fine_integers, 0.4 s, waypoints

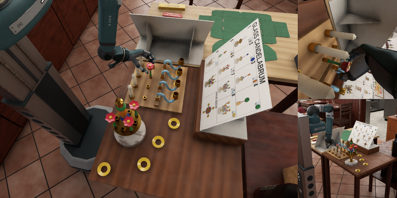R 468 212 109, 74 -19 -64, 24 97 0, 54, tips 15 12 124, 21 81 126, 4 82 125. Base. Camera 626 -380 799, -15 50 -86, 98 21 -5
46827,21218,10902,2789,22527,-1306,5408,1470,1214,12447,2127,8088,12574,386,8154,12528,0,0,0

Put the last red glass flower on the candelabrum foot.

46810,21261,10949,2824,22525,-1336,4160,1476,1920,12451,2126,7483,12577,387,7543,12530,-71,0,-11
